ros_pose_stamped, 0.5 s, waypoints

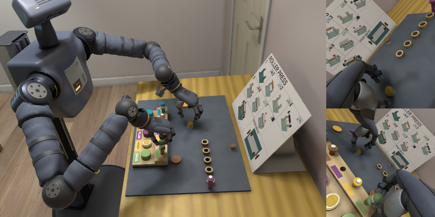R 481 -162 113, 1 -1 -100, 86 50 0, 17, tips 15 29 124, 24 61 126, 6 62 125, -10 43 56, -22 42 51. L 559 43 66, 0 0 -100, -98 18 0, 43, tips 14 -17 124, 24 -76 125, 6 -76 125, -10 -40 66, -21 -39 60. Base. Camera 679 -893 848, -19 77 -61, 98 17 -9
right_pose: {position: {x: 0.4812, y: -0.1617, z: 0.1132}, orientation: {x: 0.498, y: 0.867, z: -0.001, w: 0.004}}
right_gripper: {position: 0.0171}
right_thumb: {thumb_x: 0.0148, thumb_y: 0.0293, thumb_z: 0.1239}
right_index: {index_x: 0.0235, index_y: 0.0612, index_z: 0.1256}
right_middle: {middle_x: 0.0056, middle_y: 0.0616, middle_z: 0.1249}
right_ring: {ring_x: -0.0101, ring_y: 0.0434, ring_z: 0.0558}
right_little: {little_x: -0.0215, little_y: 0.0416, little_z: 0.0512}
left_pose: {position: {x: 0.5593, y: 0.0428, z: 0.0663}, orientation: {x: 0.640, y: -0.768, z: -0.002, w: 0.001}}
left_gripper: {position: 0.0433}
left_thumb: {thumb_x: 0.0144, thumb_y: -0.0174, thumb_z: 0.1239}
left_index: {index_x: 0.0241, index_y: -0.0758, index_z: 0.1252}
left_middle: {middle_x: 0.0062, middle_y: -0.0757, middle_z: 0.1250}
left_ring: {ring_x: -0.0099, ring_y: -0.0401, ring_z: 0.0661}
left_little: {little_x: -0.0210, little_y: -0.0391, little_z: 0.0598}
base: {forward: 0.0000, left: 0.0000, turn_left: 0.000}

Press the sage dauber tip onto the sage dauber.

right_pose: {position: {x: 0.4786, y: -0.1619, z: 0.1059}, orientation: {x: 0.496, y: 0.868, z: -0.001, w: 0.002}}
right_gripper: {position: 0.0022}
right_thumb: {thumb_x: 0.0168, thumb_y: 0.0474, thumb_z: 0.1186}
right_index: {index_x: 0.0225, index_y: 0.0516, index_z: 0.1221}
right_middle: {middle_x: 0.0056, middle_y: 0.0523, middle_z: 0.1214}
right_ring: {ring_x: -0.0103, ring_y: 0.0437, ring_z: 0.0555}
right_little: {little_x: -0.0211, little_y: 0.0416, little_z: 0.0513}
left_pose: {position: {x: 0.5644, y: 0.0457, z: 0.0509}, orientation: {x: 0.650, y: -0.760, z: -0.002, w: 0.002}}
left_thumb: {thumb_x: 0.0146, thumb_y: -0.0174, thumb_z: 0.1239}
left_index: {index_x: 0.0240, index_y: -0.0766, index_z: 0.1252}
left_middle: {middle_x: 0.0062, middle_y: -0.0756, middle_z: 0.1250}
left_ring: {ring_x: -0.0099, ring_y: -0.0400, ring_z: 0.0662}
left_little: {little_x: -0.0207, little_y: -0.0391, little_z: 0.0599}
